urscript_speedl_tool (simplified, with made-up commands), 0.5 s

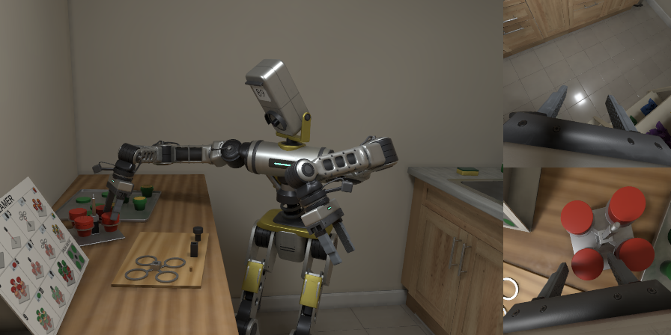R -452 517 1365, -28 94 -18, -55 0 84, 72. L 230 428 927, 49 81 -32, -55 0 -83, 72. Base. Camera 607, 1 24 97, 100 -4 0

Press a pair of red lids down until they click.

right: speedl(in_tool([0.017, 0.000, -0.050, 0.00, 0.00, 0.00]), a=5)
right: rq_move(87)
left: speedl(in_tool([0.000, 0.000, 0.000, 0.00, 0.00, 0.00]), a=5)
left: rq_move(89)
set_base([0.000, 0.000, 0.000])
